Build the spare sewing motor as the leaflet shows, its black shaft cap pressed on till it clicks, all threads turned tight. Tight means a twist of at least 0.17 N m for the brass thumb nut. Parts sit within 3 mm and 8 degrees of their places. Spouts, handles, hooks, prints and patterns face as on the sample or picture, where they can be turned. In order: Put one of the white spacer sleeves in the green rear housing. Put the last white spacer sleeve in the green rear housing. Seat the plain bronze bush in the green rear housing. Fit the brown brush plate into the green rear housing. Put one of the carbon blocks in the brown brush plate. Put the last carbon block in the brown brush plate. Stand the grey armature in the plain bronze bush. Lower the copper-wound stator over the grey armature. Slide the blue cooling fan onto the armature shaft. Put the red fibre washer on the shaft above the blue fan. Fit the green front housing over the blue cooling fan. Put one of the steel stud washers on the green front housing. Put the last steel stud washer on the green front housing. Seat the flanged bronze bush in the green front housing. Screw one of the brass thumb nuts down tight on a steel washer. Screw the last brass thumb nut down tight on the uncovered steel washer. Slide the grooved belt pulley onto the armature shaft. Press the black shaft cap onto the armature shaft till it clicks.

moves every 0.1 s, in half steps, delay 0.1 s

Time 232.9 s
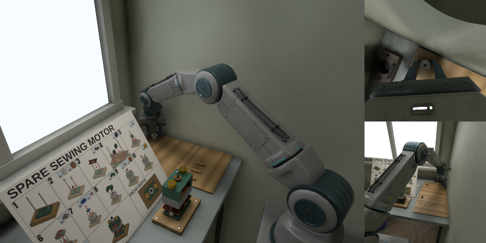C529 R470651490499596529600500504038e524558412

hold
hold
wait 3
R500478500
R502456495500498500500e515476495
R508440468500490500500
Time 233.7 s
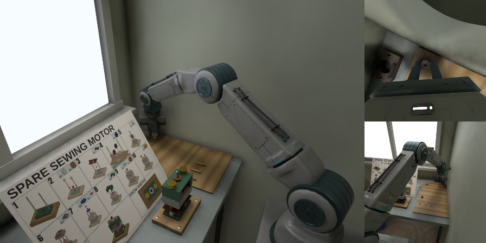C529 R470647490499596529600500504026e525556412

R518442436500480500500
R521448408500474500500
R524456396500470500500
R527462392499470498500
R529462391499468498500
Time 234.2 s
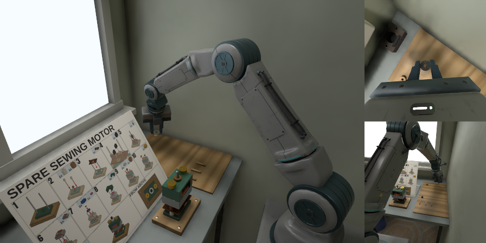C529 R475635468492595529596500526026e536535398

R528462390497468499500
R528464390497468499500
R527464390500470500500
R527462390500470500500
R528462390499470498500
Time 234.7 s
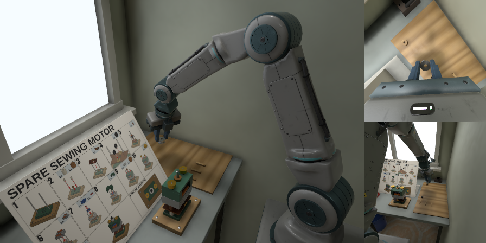C529 R482625440484595526585500552026e550519381

R528462390497468499500
R527462390497468499500
R527462390498468501500
R527462390500468500500
R528462388499470498500
